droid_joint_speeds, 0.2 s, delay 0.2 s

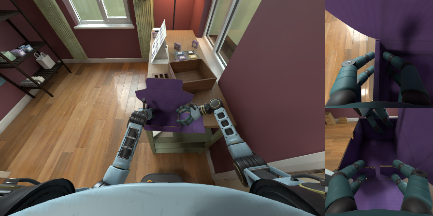R joints 15 19 -11 80 74 -82 8, 478 -111 883, 5 81 -59, 100 -6 0, 60, tips 19 -38 131, 19 38 131, -19 38 131, -19 -39 131. L joints -3 -7 -17 102 -17 -60 104, 522 100 873, 67 -4 -74, -6 -100 0, 15, tips 19 15 132, 19 -15 131, -19 -15 132, -19 25 132. Torso joints 787. Base. Head 0 54. Camera 122 -1 1477, 58 0 -81, 0 -100 0

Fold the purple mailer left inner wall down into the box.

[0.00, 0.00, 0.00, 0.00, 0.00, 0.00, 0.00, 0.46, 0.000, 0.000, 0.000, 0.000, 0.000, 0.000, 0.000, 0.000, 0.000, 0.000, 0.000, 0.000, 0.00, 0.00, 0.00, 0.00, 0.00, 0.00, 0.00, 1.00, 0.000, -0.109, -0.049, 0.000, 0.122, -0.070, 0.000, 0.143, -0.073, 0.000, -0.141, -0.062, 0.000, 0.000, 0.000, 0.00, 0.00, 0.00]
